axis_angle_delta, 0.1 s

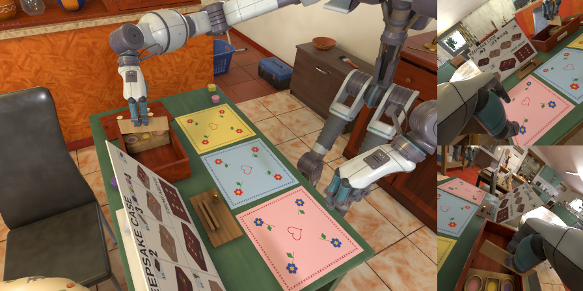R 746 -416 151, 4 5 -100, 57 82 6, 0, tips 21 48 153, 29 67 155, 6 68 154. L 562 202 154, 0 -1 -100, -91 42 0, 32, tips 21 -22 153, 22 -95 155, 8 -55 93. Base. Camera 1063 295 695, -50 -55 -67, -74 68 0

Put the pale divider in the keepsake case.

right position: -0.2 0.0 -0.9; rotation: 0.99 -0.12 0.00 1.3; thumb: 0.2 1.7 -0.6; index: 0.0 -1.1 -0.4; middle: 0.1 -0.6 -0.3
left position: 0.0 0.0 0.0; gripper: 3.3; thumb: -0.1 0.0 0.0; index: 0.0 -0.1 0.0; middle: 0.0 0.0 0.0
